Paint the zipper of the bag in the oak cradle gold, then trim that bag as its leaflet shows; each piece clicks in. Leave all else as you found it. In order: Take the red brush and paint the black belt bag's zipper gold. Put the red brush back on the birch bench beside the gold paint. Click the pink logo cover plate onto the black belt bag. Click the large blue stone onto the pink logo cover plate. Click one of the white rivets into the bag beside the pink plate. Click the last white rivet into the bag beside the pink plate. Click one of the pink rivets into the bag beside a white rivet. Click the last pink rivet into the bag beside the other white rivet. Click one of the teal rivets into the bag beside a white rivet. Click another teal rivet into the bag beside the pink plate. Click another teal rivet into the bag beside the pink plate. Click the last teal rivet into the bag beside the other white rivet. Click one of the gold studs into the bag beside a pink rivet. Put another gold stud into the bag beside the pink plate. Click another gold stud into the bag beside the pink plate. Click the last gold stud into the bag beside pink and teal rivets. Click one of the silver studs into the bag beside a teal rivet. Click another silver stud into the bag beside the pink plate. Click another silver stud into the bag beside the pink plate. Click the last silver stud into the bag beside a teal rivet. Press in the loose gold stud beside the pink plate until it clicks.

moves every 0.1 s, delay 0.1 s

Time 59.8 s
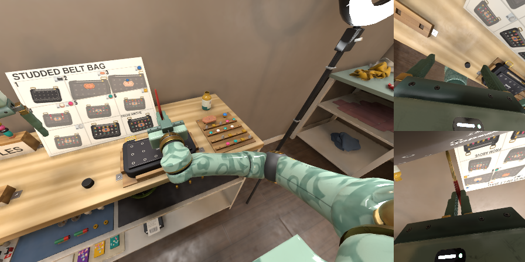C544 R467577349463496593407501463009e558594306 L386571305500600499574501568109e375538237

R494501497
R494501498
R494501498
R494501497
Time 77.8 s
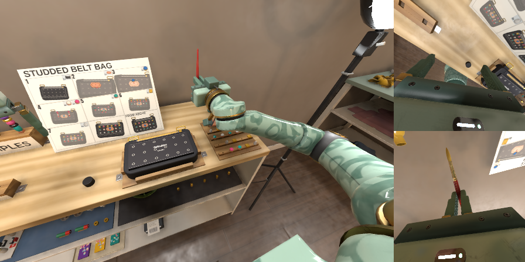C544 R500555371463497593407500463009e589577310 L386571305500600499574501568109e375538237

R499500500 B521446564
B520448561
B518452556
B514461545
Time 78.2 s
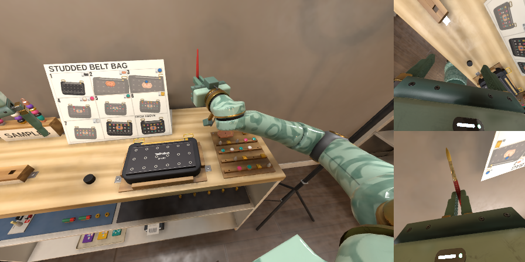C545 R500555371463497593407500463009e589577310 L386571305500600499574501568109e375538237

B510473531
B505487515
hold
hold
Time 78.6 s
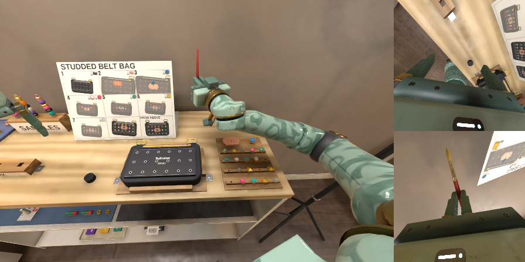C545 R500555371462497593407500462009e589577310 L386571305500600499574501568109e375537237

hold
hold
hold
hold
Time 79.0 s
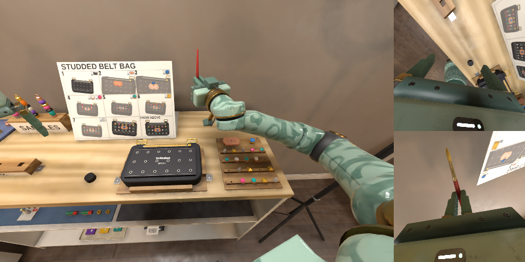C544 R500555371462497593407500462009e589577310 L386571305500600499574501568109e375537237

hold
hold
R507504501489502497500
R514509502477504493500
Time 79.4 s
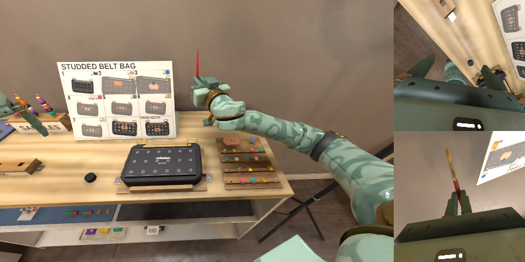C544 R501556372464504593407499464009e589576311 L386571305500600499574501568109e375537237

R516510501472504491500
R516511501472504491500
R515511500472505491500
R515510499472505491500
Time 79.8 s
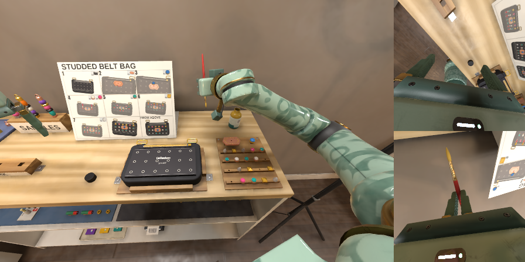C544 R508560373472540587405498470009e588571314 L386571305500600499574501568109e375537237

R514509498472504490500
R515508498472505491500
R518507499475509495500
R521507500478513498500
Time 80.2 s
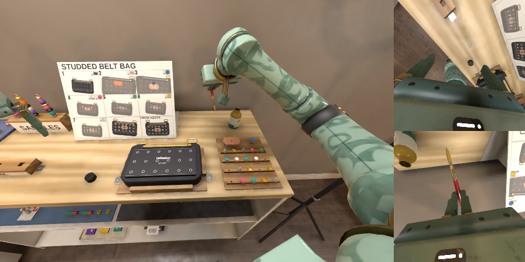C544 R514564372485575565402499479009e583561320 L386571305500600499574501568109e375538237

R522508501479517500500
R522507502480521501500
R521506502481522502500
R519506502481522502500
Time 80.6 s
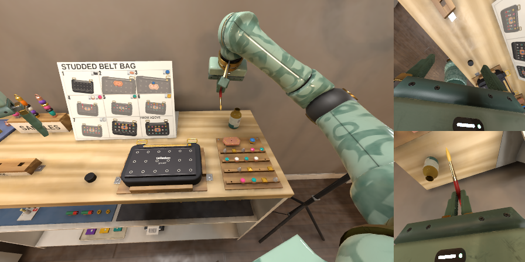C544 R525568373500593537401496512009e582549322 L386571305500600499574501568109e375537237

R518507504481521501500
R517507505482522502500
R515507506488525503500
R513507508495527503500
